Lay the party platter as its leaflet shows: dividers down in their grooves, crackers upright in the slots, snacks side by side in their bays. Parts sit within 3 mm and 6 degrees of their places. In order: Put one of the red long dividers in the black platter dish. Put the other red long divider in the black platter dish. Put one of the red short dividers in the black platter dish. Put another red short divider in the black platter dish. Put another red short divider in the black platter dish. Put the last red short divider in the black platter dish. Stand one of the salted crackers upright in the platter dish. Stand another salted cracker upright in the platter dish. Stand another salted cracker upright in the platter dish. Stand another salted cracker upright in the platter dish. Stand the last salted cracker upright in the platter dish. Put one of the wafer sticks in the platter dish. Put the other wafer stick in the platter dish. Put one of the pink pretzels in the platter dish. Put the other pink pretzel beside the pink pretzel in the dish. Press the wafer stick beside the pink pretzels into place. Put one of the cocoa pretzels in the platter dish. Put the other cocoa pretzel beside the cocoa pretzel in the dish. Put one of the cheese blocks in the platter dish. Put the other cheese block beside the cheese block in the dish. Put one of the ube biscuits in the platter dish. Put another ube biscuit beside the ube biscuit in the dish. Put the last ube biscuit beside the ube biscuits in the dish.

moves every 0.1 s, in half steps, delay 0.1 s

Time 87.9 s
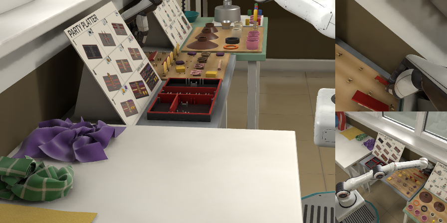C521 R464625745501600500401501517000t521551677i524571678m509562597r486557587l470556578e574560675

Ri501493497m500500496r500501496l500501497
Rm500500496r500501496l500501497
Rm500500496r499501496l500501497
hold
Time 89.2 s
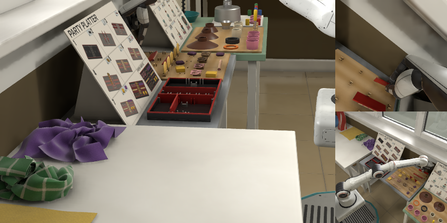C521 R465616743500600500401500517000t521552677i524571678m509564589r486561580l469559572e575555674

R543470456
R550478452
R558490442500502500500
R563494431
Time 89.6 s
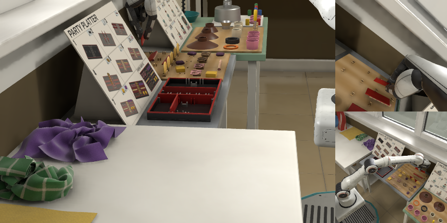C521 R473609734500600500402500518000t521552677i524571678m509564589r486561580l469559572e585535665

R564496420498502499500t503515496i501494498
R563498410498502499500
R557498401
R547498397499502497500
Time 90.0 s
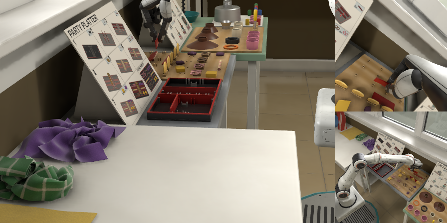C521 R487608717498600501402498520000t521552677i524571678m509564589r486561580l469559572e598519651

R538498396499502497500
R530498391498502499500
R524498389498502499500
R518500388498502499500
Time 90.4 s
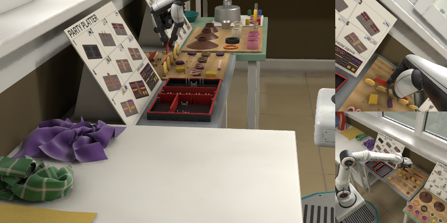C521 R495608695498600501403497522000t521552677i524571678m509564589r486561580l469559572e611510637

R515498388498502499500
R515498388498502499500
R515498388
R515498388498502499500
